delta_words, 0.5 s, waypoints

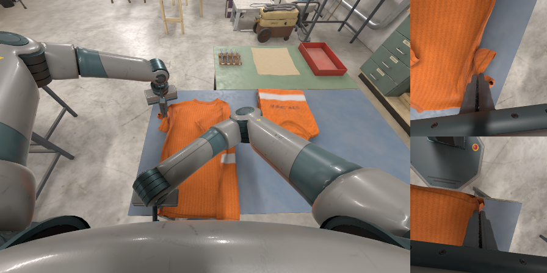R -171 638 99, -17 99 0, -99 -17 -1, 2. L -206 608 522, -13 99 6, -91 -9 -40, 3. Base. Head 0 57. Camera 1502, 0 84 54, 100 0 0

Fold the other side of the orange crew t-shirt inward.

R right 34 up 9 away 1 tipleft 7 close 2 L right 61 up 15 cw 14 tipleft 7 close 2 B500500500
